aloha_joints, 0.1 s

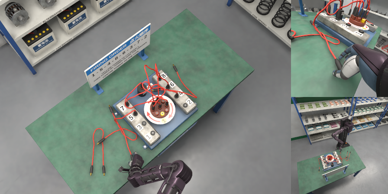R joints 84 91 -131 123 13 -69 161, 340 -446 21, 42 4 -91, 9 -100 0, 22, tips 10 19 104, 13 70 105, 5 37 58, -8 35 51, -18 33 46. Torso joints 658. Base. Camera 108 -209 1744, 20 -32 -93, -83 -56 1
[1.469, 1.587, -2.287, 2.151, 0.218, -1.202, 2.806, 0.27, 0.010, 0.019, 0.104, 0.013, 0.070, 0.105, 0.005, 0.037, 0.058, -0.008, 0.035, 0.051, -0.018, 0.033, 0.046, 0.658, 0.000, 0.000, 0.000]

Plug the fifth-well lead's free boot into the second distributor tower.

[1.490, 1.635, -2.253, 2.191, 0.246, -1.220, 2.741, 0.25, 0.012, 0.018, 0.104, 0.013, 0.062, 0.105, 0.005, 0.037, 0.061, -0.008, 0.033, 0.053, -0.017, 0.033, 0.047, 0.658, 0.000, 0.000, 0.000]
